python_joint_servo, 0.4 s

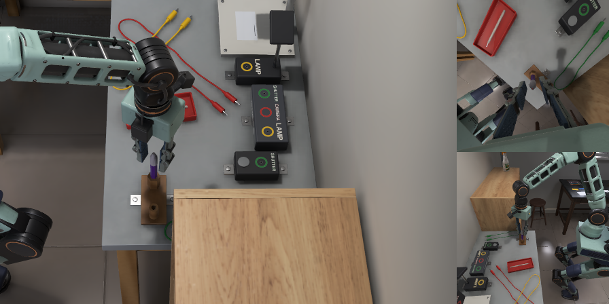R joints 17 29 48 102 -24 61 139, 478 160 116, 0 0 -100, 98 -18 0, 35. Torso joints 240. Camera 719 -549 1356, -7 52 -85, 96 27 8
arm.servo_j([0.300, 0.499, 0.835, 1.773, -0.416, 1.057, 2.434])
arm.gripper.move(0.035)
torso.move(0.240)

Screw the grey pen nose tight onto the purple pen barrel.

arm.servo_j([0.359, 0.424, 0.901, 1.722, -0.355, 1.168, 2.382])
arm.gripper.move(0.049)
torso.move(0.239)
